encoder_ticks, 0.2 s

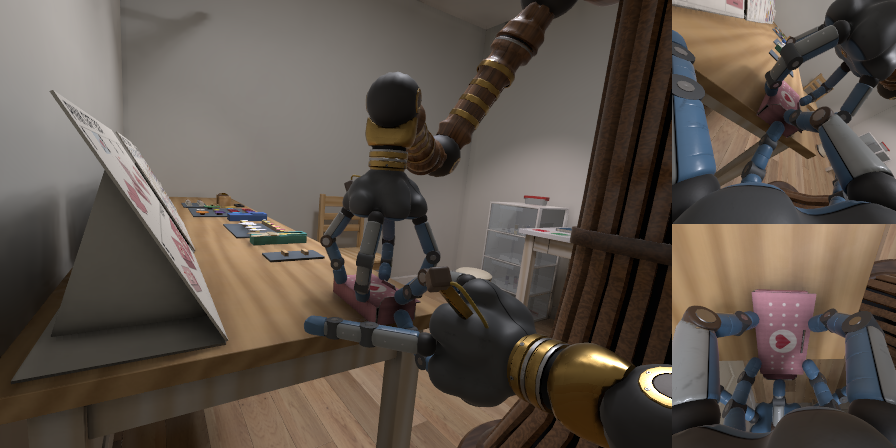R joints 45 27 -83 100 27 -102 -97, 572 -93 43, 0 0 -100, -76 64 0, 95, tips 0 -60 178, 55 4 178, 2 55 178, -57 -9 178. L joints 59 28 -96 64 126 -63 65, 573 -8 31, 5 -99 -12, 0 -12 99, 7, tips 0 13 179, 143 0 160, 0 -13 179, -146 0 158. Torso joints 496. Camera 841 352 211, -39 -91 -15, -92 38 7
2564,2354,1103,3185,2357,889,945,95,0,-60,178,55,4,178,2,55,178,-57,-9,178,2720,2361,958,2779,3478,1327,2784,7,0,13,179,143,0,160,0,-13,179,-146,0,158,496

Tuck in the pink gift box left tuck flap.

2564,2352,1104,3179,2358,893,943,80,0,-50,176,32,0,172,0,34,172,-35,0,173,2758,2407,879,2881,3389,1427,2902,8,0,14,179,146,0,158,0,-14,179,-147,0,157,495
